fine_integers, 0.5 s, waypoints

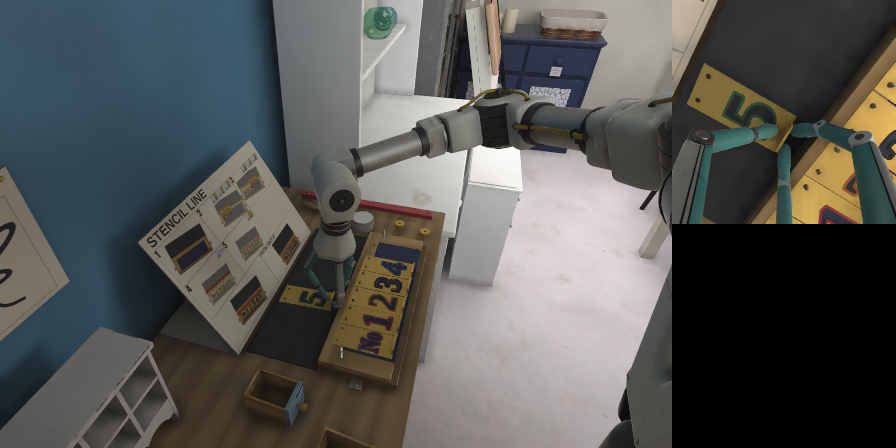R 529 -249 16, 5 0 -100, -99 -15 -5, 18, tips 0 -16 199, 13 8 199, -13 8 200. Base. Camera 257 343 716, 32 -73 -60, -92 -39 -2
52936,-24937,1565,-23582,20210,-546,1820,0,-1560,19948,1284,815,19948,-1349,802,19951,0,0,0

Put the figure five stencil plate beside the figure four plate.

53021,-24893,1561,-23151,19844,-1197,1461,0,-1260,19948,1088,617,19950,-1149,604,19951,0,88,1
